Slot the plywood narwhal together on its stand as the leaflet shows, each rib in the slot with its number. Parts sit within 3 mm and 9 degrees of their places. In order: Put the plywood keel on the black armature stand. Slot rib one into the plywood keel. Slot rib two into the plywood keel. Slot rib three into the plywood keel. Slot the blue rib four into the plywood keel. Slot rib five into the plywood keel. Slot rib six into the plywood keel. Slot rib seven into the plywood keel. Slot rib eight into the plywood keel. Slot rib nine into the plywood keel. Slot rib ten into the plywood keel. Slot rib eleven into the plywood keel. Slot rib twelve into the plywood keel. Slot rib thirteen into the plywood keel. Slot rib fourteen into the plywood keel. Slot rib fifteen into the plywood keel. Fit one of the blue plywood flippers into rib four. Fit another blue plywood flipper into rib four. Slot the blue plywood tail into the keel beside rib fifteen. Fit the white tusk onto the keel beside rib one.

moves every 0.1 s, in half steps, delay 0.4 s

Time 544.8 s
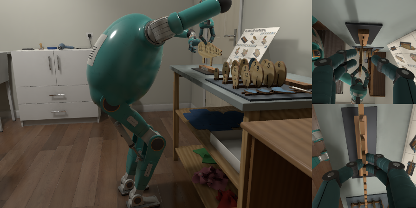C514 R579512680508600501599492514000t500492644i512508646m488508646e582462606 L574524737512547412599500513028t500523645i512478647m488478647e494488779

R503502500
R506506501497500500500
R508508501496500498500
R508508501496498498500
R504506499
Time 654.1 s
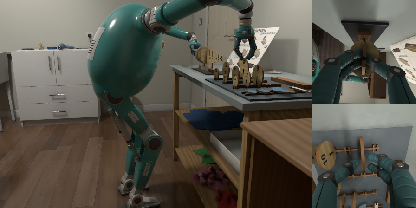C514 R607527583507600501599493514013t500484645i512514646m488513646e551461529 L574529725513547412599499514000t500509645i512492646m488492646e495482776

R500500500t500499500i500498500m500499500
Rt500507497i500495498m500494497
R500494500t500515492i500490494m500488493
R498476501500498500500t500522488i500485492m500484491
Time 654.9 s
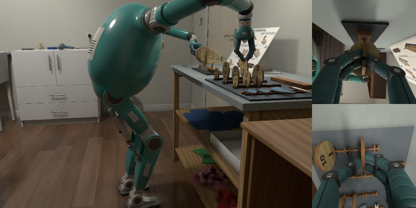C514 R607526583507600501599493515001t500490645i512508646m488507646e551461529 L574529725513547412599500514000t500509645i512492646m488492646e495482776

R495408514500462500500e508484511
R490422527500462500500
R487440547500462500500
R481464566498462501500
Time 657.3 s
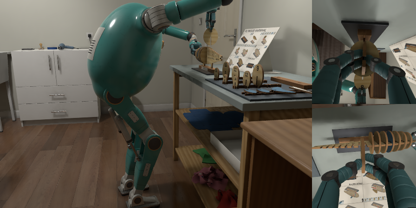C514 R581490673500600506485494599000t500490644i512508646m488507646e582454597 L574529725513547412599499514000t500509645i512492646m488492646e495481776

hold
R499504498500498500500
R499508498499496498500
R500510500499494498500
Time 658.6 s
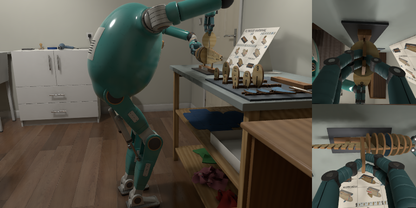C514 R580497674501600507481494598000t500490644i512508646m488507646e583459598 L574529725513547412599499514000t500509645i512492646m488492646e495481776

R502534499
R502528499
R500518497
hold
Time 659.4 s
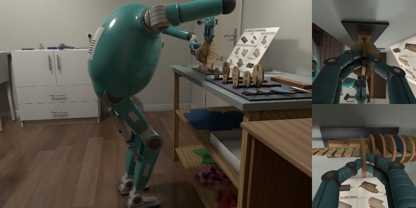C514 R581511674501600507481494598000t500490644i512508646m488507646e584464596 L574529725513547412599499514000t500509645i512492646m488492646e495481776

R502478499
R500460500
R499448498
R500444500
R500446500
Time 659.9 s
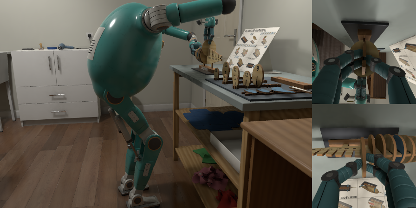C514 R581509674500600506481494598000t500490644i512508646m488507646e584463596 L574529725513547412599500514000t500509645i512492646m488492646e495481776

R500460500
R499474498
R499488498
hold
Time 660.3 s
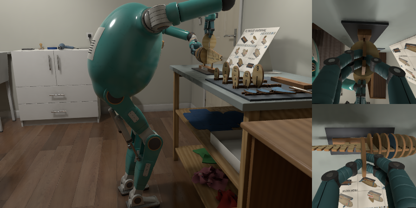C514 R581498674500600506481494598000t500490644i512508646m488507646e583458597 L574529725513547412599499514000t500509645i512492646m488492646e495481776

hold
hold
hold
R501504502
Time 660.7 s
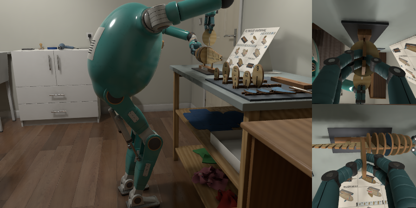C514 R581495674500600506481494598000t500490644i512508646m488507646e582457598 L574529725513547412599499514000t500509645i512492646m488492646e495481776

R502508503503500500500
R502510503
R501508502502502499500
R501512502
R500520500e501504492
R502534499t500519491i500485493
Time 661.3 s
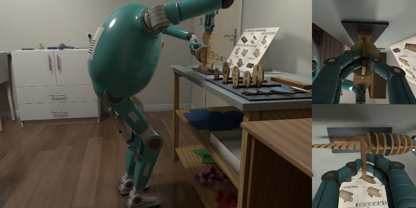C514 R581496674500600507481493598000t500490644i512508646m488507646e582457598 L574529725513547412599499514000t500509645i512492646m488492646e495481776

R502544499
R502554499
R500550497
R500546497
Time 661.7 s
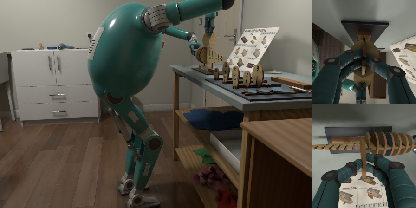C514 R581499674501600508482492598000t500490644i512508646m488507646e583458597 L574529725513547412599499514000t500509645i512492646m488492646e495481776

R502538499
R500534500
R500528500
R500520497
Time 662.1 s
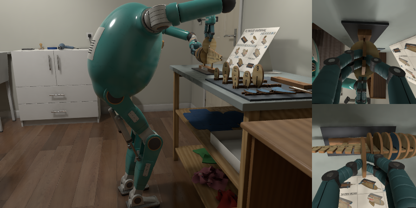C514 R581508674501600508482492598000t500491644i512508646m488507646e584463596 L574529725513547412599499514000t500509645i512492646m488492646e495481776

hold
hold
R502504499500500500500
R500500500
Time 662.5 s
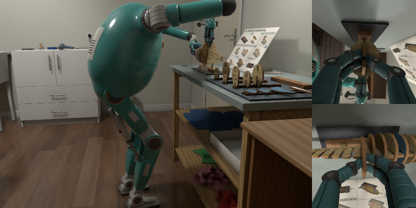C514 R581514674501600508482492598000t500490644i512508646m488507646e585467595 L574529725513547412599499514000t500509645i512492646m488492646e495481776

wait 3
Rt500516492i500487494m500485493
Rt500507497i500494498m500494497
Rt500499500i500501500m500501500
Rt500498500i500502500m500502500
Rt500498500
hold
R500500500t500498500i500502500m500502500
R500486500503500500500t500496500i500504500m500506500
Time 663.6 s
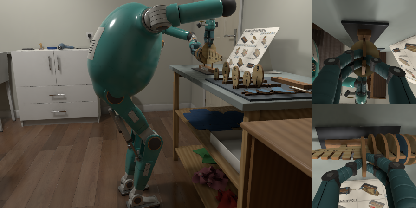C514 R581515674501600508482492598002t500490645i512509646m488508647e585467595 L574529725513547412599499514000t500509645i512492646m488492646e495481776

R501470502507502502500t500496500i500505500m500506500
R501458502508504504500
R500456500508504504500
R497470510507502502500
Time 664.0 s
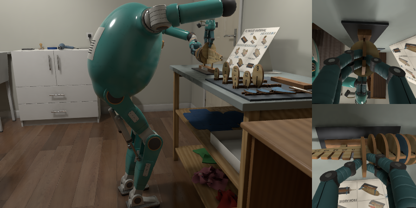C514 R581514674501600509482492598008t500486645i512512646m488511647e585466595 L574529725513547412599500514000t500509645i512492646m488492646e495481776

R493488520505502504500
R493502518504502502500t500499501
R498508507
R500518500
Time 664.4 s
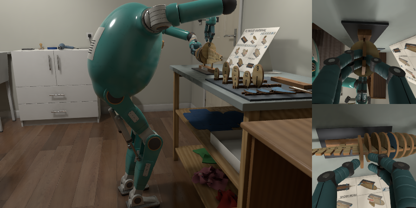C514 R581505675499599515485485598015t500484645i512516646m488515647e584464594 L574529725513547412599499514000t500509645i512492646m488492646e495481776

R500528500
R500540500
R500546500
R502542499
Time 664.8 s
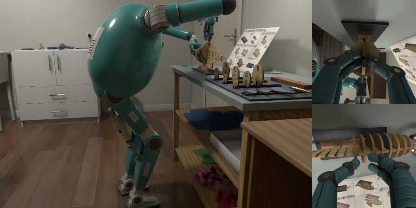C514 R580506678498599516486483598014t500484645i512516646m488516647e584465595 L574529725513547412599499514000t500509645i512492646m488492646e495481776

R502534496t500497501
R502522496
Rt500495502
R500516500t500493503
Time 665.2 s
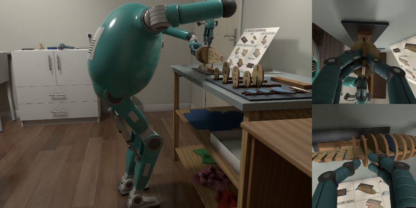C514 R580513678498599516486484598014t500485645i512516646m488516647e585468595 L574529725513547412599499514000t500509645i512492646m488492646e495481776

Rt500492504
R500514500t500491504
R500502497498504501500t500490504e499492496
R502486489498512501500t500490504
R507478458498522501500t500490504
R512480425501528502500t500501500
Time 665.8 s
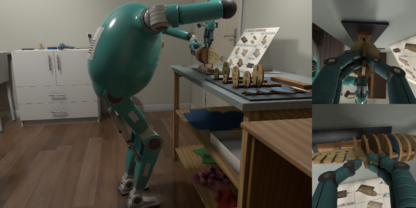C514 R580514677498599516486483598012t500487643i512516646m488516647e585469594 L574529725513547412599499514000t500509645i512492646m488492646e495481776

R515492402500532503500t500504498
R515502395498532501500t500506498
R517508394498530501500e473492396
R517508394497530502500e466488399
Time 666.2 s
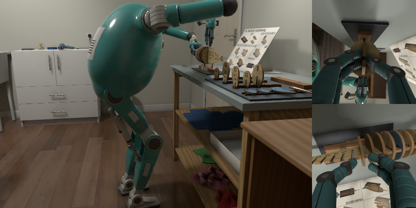C514 R582511668500599516500484599022t500477648i512516646m488516647e584466585 L574529725513547412599499514000t500509645i512492646m488492646e495481776

R515508392497532502500
R517508394497530502500
R518508395498530501500
R517508394498530501500
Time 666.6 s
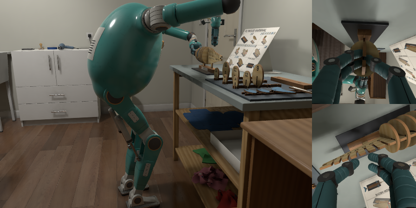C514 R585512648502599515521485597016t500483646i512516646m488516647e581466568 L574529725513547412599499514000t500509645i512492646m488492646e495481776

R515508395497530502500
R515508395497532502500
R517508394498532501500
R517508394498530501500
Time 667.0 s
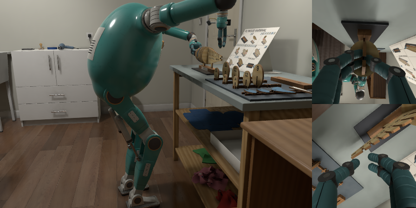C514 R589514622504599513545486588016t500483646i512516646m488516647e566463543 L574529725513547412599499514000t500509645i512492646m488492646e495481776

R517508394496530501500
R518508395496530501500
R518508395498530501500
R517508394498532501500
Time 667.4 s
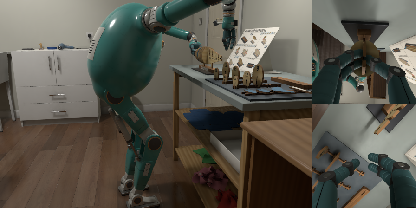C514 R592515602506599511563488577016t500483646i512516646m488516647e554460531 L574529725513547412599499514000t500509645i512492646m488492646e495481776

R517508394498532501500
R515508395498530501500e455490486
R517508394498530501500
R517508394496530501500
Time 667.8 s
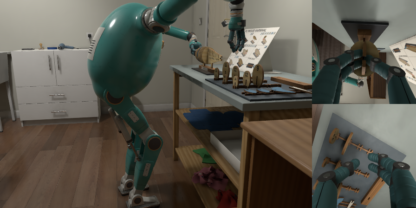C514 R595517579507599508579490561016t500483646i512516646m488516647e539455523 L574529725513547412599499514000t500509645i512492646m488492646e495481776

R515508395496532501500
R516506397498532501500
R517508401498528501500
R514512411498526501500
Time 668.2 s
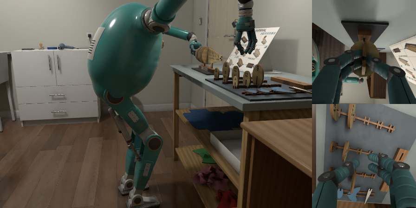C514 R599519553507600504592492538016t500483646i512516646m488516647e527451520 L574529725513547412599499514000t500509645i512492646m488492646e495481776

R510516439497518500500
R505520466
R502516486
hold
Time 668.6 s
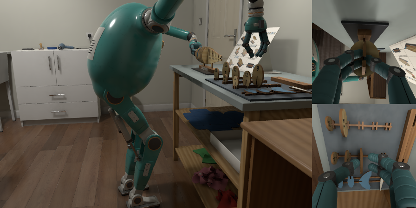C514 R602521531507600502598493517016t500483646i512516646m488516647e525450520 L574529725513547412599499514000t500509645i512492646m488492646e495481776

hold
hold
hold
R498514501501500502500
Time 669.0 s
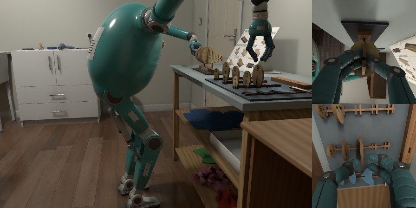C514 R603524527507600501599493514016t500483646i512516646m488516647e525450520 L574529725513547412599499514000t500509645i512492646m488492646e495481776

R496528501t500503500i500498501m500498500
R496530501t500504499i500498500m500498500
R497522500t500504500i500498500m500497500
R498514501t500505500i500495500m500495500
R500508500t500505500m500495500
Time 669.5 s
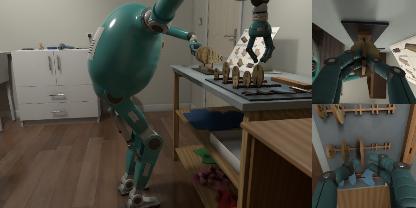C514 R602527527507600501599493514015t500483646i512516646m488515647e526451520 L574529725513547412599499514000t500509645i512492646m488492646e495481776

Rt500505500i500495500m500495500
Rt500505500i500495500m500495500
Rt500504498i500497498m500497498
Rt500512494i500491496m500491496
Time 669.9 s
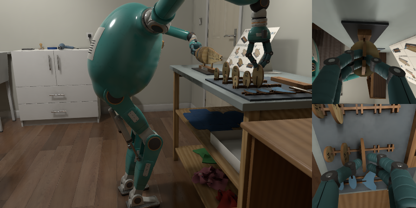C514 R602530527507600501599493514005t500489646i512512647m488511647e527451520 L574529725513547412599499514000t500509645i512492646m488492646e495481776

R500498500t500519488i500485492m500485492
R500482500t500521488i500483492m500483492
R498462501500496500500
R498434504500486500500e488498497
R499410506500478500500e489502495
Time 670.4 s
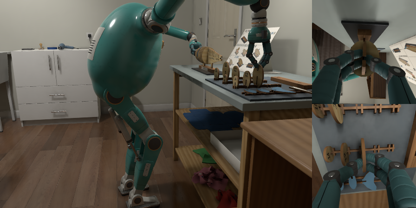C514 R602530527507600501599493514001t500491645i512510646m488509646e527451520 L574529725513547412599499514000t500509645i512492646m488492646e495481776

R498398511500472500500
R495400521500468500500
R493418548500466500500
R490442574498466501500
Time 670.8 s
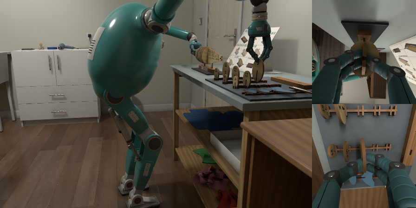C514 R602522527506600502598493519000t500492645i512509646m488509646e525450520 L574529725513547412599499514000t500509645i512492646m488492646e495481776

R487468594498468501500
R485486605501470502500
R483494606501470502500
R485496608501470502500
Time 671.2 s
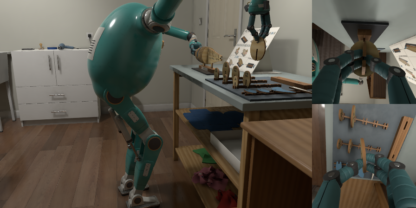C514 R601500535506600503590493544000t500492645i512509646m488509646e525450520 L574529725513547412599499514000t500509645i512492646m488492646e495481776

R485496608502470499500
R485494608502470499500
R483494606500470500500
R483494606501470502500
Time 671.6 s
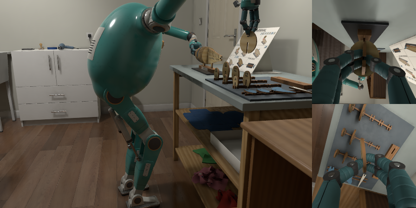C514 R598496557505600504577494564000t500492645i512509646m488509646e531452521 L574529725513547412599499514000t500509645i512492646m488492646e495481776

R485496605501470502500
R486494607501470502500e576516546
R485494608500470500500
R483494606502472499500
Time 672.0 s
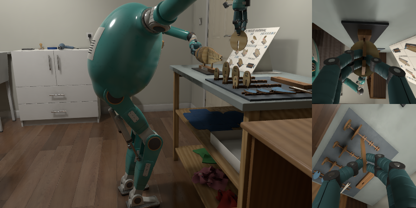C514 R594495581504600505561494579000t500492645i512509646m488509646e544455526 L574529725513547412599499514000t500509645i512492646m488492646e495481776

R483496606503472500500
R483494606501470502500
R485494608500470500500
R485494608502470499500e553498593
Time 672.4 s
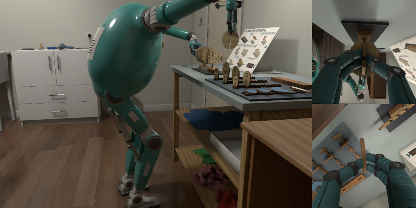C514 R591494601503600505544494590000t500492645i512509646m488509646e557458534 L574529725513547412599499514000t500509645i512492646m488492646e495481776

R483494606502470499500e544494594
R483494606500470500500e534482594 Le500500500
R485496608500470500500e526482597
R485496605502472499500e522492598
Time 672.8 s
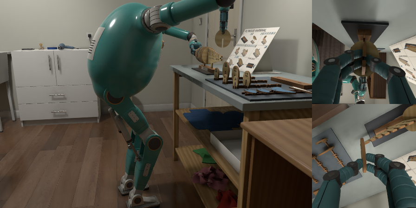C514 R588493624501600506523494597000t500492645i512509646m488509646e572460552 L574529725513547412599499514000t500509645i512492646m488492646e495481776

R486500597502476499500e515498588
R488504585500480500500e509500583
R490508561500488500500e504502556
R494510536
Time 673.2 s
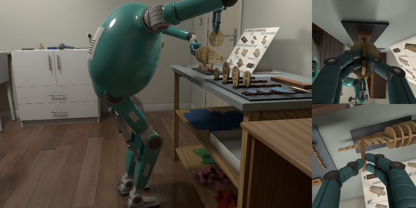C514 R585492648500600506500494600000t500492645i512510646m488509646e580457574 L574529725513547412599500514000t500509645i512492646m488492646e495481776

R498508514
R500502503503500500500t500519490m500482492
hold
hold
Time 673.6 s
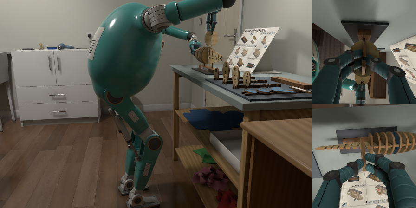C514 R582493667499600506485494599000t500492645i512510646m488509646e583457593 L574529725513546412599499514000t500509645i512492646m488492646e495481776

R499500498502500499500
R499500496503500498500
R499508496
R499516498
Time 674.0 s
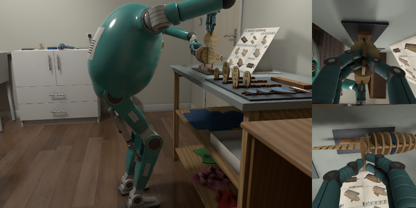C514 R582493668499600507485493599000t500492645i512509646m488509646e583458593 L574529725513547412599499514000t500509645i512492646m488492646e495481776

R500532500
R503542500
R502548499
R500548500
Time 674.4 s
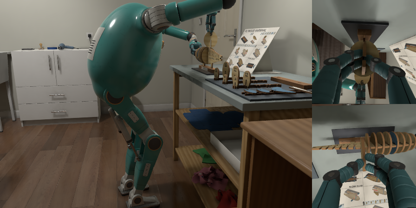C514 R581494667500600508485492599000t500492645i512509646m488509646e583458591 L574529725513547412599499514000t500509645i512492646m488492646e495481776

R502542499
R500536500
R500532500
R499526498
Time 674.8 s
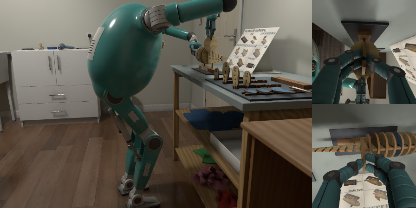C514 R582501668500600509485491599000t500492645i512509646m488509646e584462590 L574529725513547412599499514000t500509645i512492646m488492646e495481776

R500516497
R502508499
hold
hold
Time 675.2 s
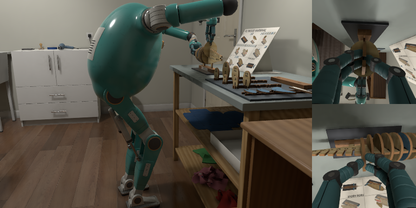C514 R582509668500600509485491599000t500492645i512510646m488509646e585466589 L574529725513547412599499514000t500509645i512492646m488492646e495481776

R500504500t500510496i500491497m500491496
Rt500500501i500499500m500499500
Rt500498500i500501500m500501500
Rt500498500i500502500m500502500
Rt500499499
hold
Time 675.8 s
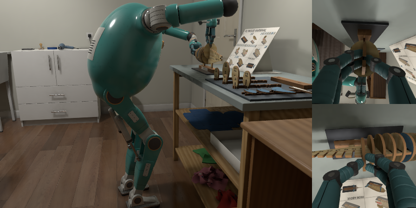C514 R581511667500600509485491599001t500491645i512510647m488509647e585467589 L574529725513547412599499514000t500509645i512492646m488492646e495481776

Rm500501500
hold
R500488500503500500500t500495500i500504500m500504500
R500470503508500501500i500505500
R497466510511500502500t500495501i500503500
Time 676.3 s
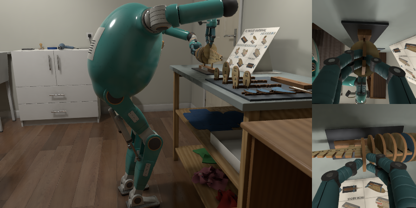C514 R582511667500600508485492599006t500489645i512512647m488512647e585467589 L574529725513547412599499514000t500509645i512492646m488492646e495481776

R495482521510500503500m500502500e498488504
R497498522507500502500e500498510
R498506511t500499500e501504504
R498516501
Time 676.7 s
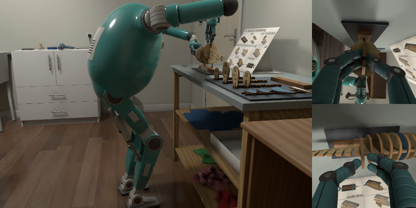C514 R581506668499599513485487598014t500485645i512516647m488515647e584466588 L574529725513547412599499514000t500509645i512492646m488492646e495481776

R500524500
R500532500
R500542500t500498501
R502542499
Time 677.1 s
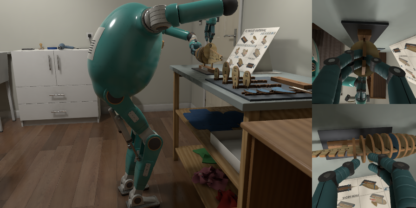C514 R581507671498599516485483598015t500484645i512516647m488516647e584466589 L574529725513547412599499514000t500509645i512492646m488492646e495481776

R502534496t500497501
R500522497
Rt500495502
hold
